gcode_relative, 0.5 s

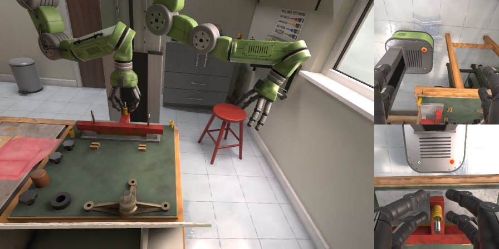R 182 8 96, 0 0 -100, 0 100 0, 26, tips 19 -21 146, 18 21 146, -18 21 146, -18 -22 146. L 246 475 131, 2 -38 -93, 100 3 0, 126, tips 18 74 147, 18 -74 147, -18 -74 147, -18 74 147. Base. Camera 872 153 487, -82 13 -55, 7 99 12

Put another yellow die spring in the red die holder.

T1 G91 G1 X2.4 Y-4.9 Z35.1 A0.0 B0.0 C1.5 S26.7
